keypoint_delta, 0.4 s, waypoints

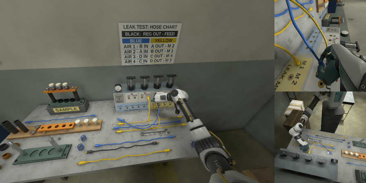R 154 519 639, -15 64 76, -99 -5 -15, 3, tips 16 34 106, 19 59 108, 7 45 62, -10 43 56, -23 42 51. Base. Head -22 33. Camera 1498, 0 56 83, 100 0 0

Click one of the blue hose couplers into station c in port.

R498497507498501498507501500t504514493i503484490m500500500r500500499l500500500 B500500500
